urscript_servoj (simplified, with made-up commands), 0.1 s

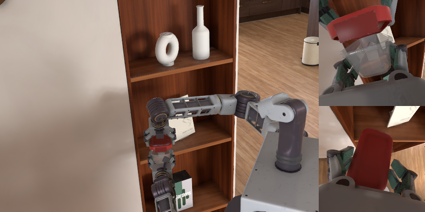R joints 86 57 -77 107 -118 109 105, 593 -356 176, 22 -42 -88, -89 -46 -1, 97. L joints 35 -5 -56 80 -131 14 -21, 584 -336 102, 45 -89 -1, -89 -45 1, 78. Torso joints 410. Camera -48 866 1024, 41 -80 -44, -90 -43 -7
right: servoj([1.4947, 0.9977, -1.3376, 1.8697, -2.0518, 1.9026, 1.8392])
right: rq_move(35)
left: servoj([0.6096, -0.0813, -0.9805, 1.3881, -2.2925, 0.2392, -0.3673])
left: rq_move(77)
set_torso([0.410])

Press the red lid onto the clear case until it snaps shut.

right: servoj([1.4899, 0.9900, -1.3394, 1.8865, -2.0534, 1.9108, 1.8618])
right: rq_move(61)
left: servoj([0.6093, -0.0803, -0.9812, 1.3895, -2.2913, 0.2371, -0.3678])
left: rq_move(102)
